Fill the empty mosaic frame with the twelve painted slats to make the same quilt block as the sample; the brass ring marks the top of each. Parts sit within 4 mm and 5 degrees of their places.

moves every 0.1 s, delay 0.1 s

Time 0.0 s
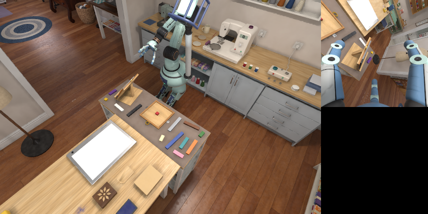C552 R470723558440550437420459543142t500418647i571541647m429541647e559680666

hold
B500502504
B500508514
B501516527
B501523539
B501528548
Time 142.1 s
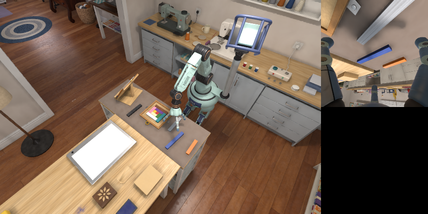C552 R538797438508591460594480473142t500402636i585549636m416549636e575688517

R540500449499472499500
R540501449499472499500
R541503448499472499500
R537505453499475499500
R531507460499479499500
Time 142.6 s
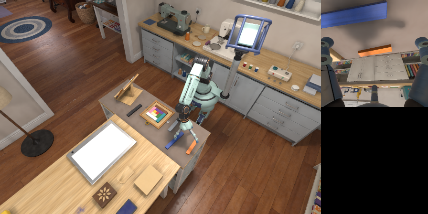C552 R561798410528591469595479524142t500402636i585549636m416549636e574700498

R521507473499485499500
R513506484499491499500
R506504493
hold
hold
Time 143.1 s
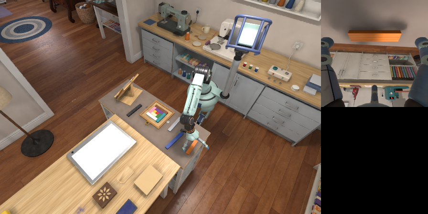C552 R569801400534591475588478542142t500402636i585549636m416549636e574707490

hold
hold
R502500499
R504502497
R507509496
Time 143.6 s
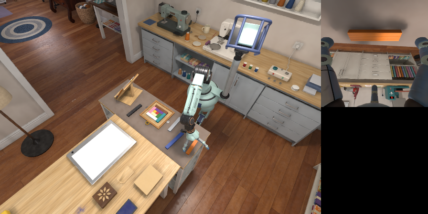C552 R570801399534590474588478542142t500402636i585549636m416549636e574707490

R508515495
R507519496
R505520497
R503517499
R501512499
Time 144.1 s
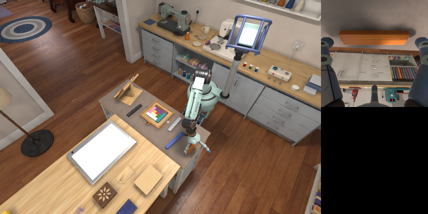C552 R573811398534590475588478542142t500402636i585549636m416549636e574711486

R500507500
hold
hold
hold
Rt500513509i490494508m510494508
hold
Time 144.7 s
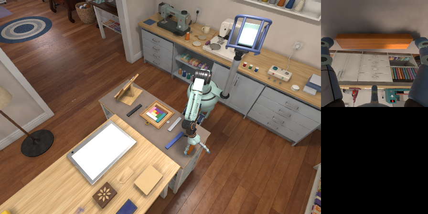C552 R573812398534590474588478542142t500402637i585549636m416549637e574711485

Rt500513508i489494508m510494508
Rt500499499i499500500m501500500
Rt500501499i496497501m502498500
Rt500504501i493494504m505497502
R500497500t500506502i494495503
